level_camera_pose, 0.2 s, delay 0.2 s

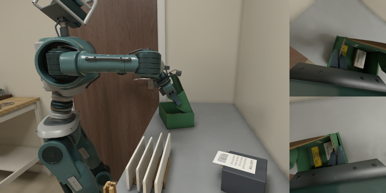R 160 294 946, 53 84 4, 2 3 -100, 2. L 137 294 1138, 54 84 8, 21 -4 -98, 2. Base. Camera 434, -1 26 97, 100 4 0
R540574486553584504502503400002 L534574534554584508521496402002 B500500500

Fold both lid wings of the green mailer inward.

R537579487573568505501506400000 L531579534572569511522493403000
